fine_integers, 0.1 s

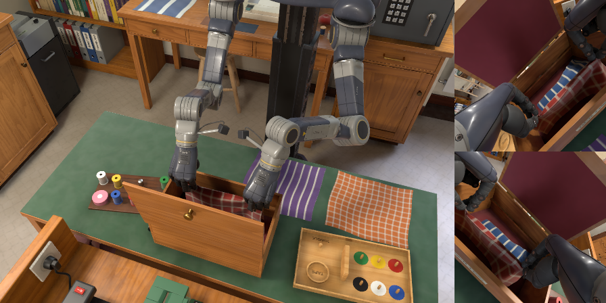R 637 -76 139, -1 0 -100, 96 28 -1, 0, tips 15 33 124, 23 44 123, 5 44 124, -10 43 56, -22 42 51. L 623 114 139, -1 0 -100, -99 13 1, 0, tips 16 -32 123, 23 -45 124, 6 -43 124, -10 -42 56, -22 -41 51. Base. Camera 1195 304 1040, -60 -28 -75, -41 91 -2
63726,-7550,13882,-18873,-25073,133,0,1471,3285,12369,2320,4351,12327,531,4417,12403,-1015,4340,5572,-2203,4204,5059,62347,11439,13863,20738,-23535,-64,0,1573,-3217,12314,2266,-4497,12382,608,-4347,12360,-1041,-4238,5609,-2176,-4146,5086,0,0,0

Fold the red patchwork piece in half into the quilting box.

63719,-7595,13857,-18872,-25073,132,42,1615,4377,12017,2144,3956,12171,530,4039,12193,-1028,4366,5559,-2140,4131,5103,62377,11507,13878,20747,-23533,-65,0,1648,-4233,12013,2112,-4042,12179,536,-3971,12148,-1064,-4268,5599,-2130,-4145,5074,-2,0,2
